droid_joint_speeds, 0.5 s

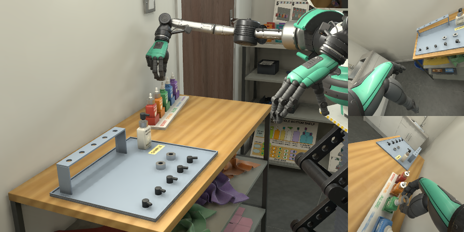R joints 89 55 -62 39 107 -91 -77, 573 -484 153, -1 0 -100, 49 87 -1, 22, tips 15 27 124, 24 64 125, 6 65 125, -10 42 56, -22 42 51. L joints 1 70 47 133 80 -101 28, 370 363 275, 0 0 -100, -100 0 0, 96, tips 15 12 123, 21 -106 124, 4 -106 125, -13 -107 122, -28 -104 102. Torso joints 230. Base. Camera 797 1288 636, -14 -93 -34, -99 16 -3

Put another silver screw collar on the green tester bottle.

[-0.11, 0.04, 0.02, 0.08, 0.03, 0.07, 0.00, 0.92, 0.000, 0.000, 0.000, 0.000, 0.000, 0.000, 0.000, 0.000, 0.000, 0.000, 0.000, 0.000, 0.000, 0.000, 0.000, 0.00, 0.00, 0.00, 0.00, 0.00, 0.00, 0.00, 0.00, 0.000, 0.000, 0.000, 0.000, 0.000, 0.000, 0.000, 0.000, 0.000, 0.000, 0.000, 0.000, 0.000, 0.000, 0.000, 0.000, 0.000, 0.000, 0.000]
